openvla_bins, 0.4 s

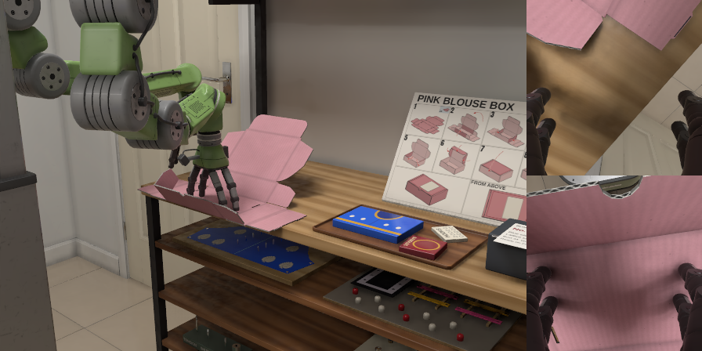R -130 64 1494, 2 96 28, -65 -20 73, 126, tips 18 -74 147, 18 74 146, -18 74 147, -18 -73 147. L -203 -41 1776, 8 94 34, -98 1 19, 126, tips 19 75 147, 18 -74 146, -18 -74 146, -18 74 146. Base. Camera 1266, -1 -96 -28

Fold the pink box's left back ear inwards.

128 128 128 128 128 128 238 128 128 128 128 128 128 128 127 128 128 128 128 112 129 134 128 122 124 255 128 128 128 128 128 128 128 128 128 128 128 128 128 128 128
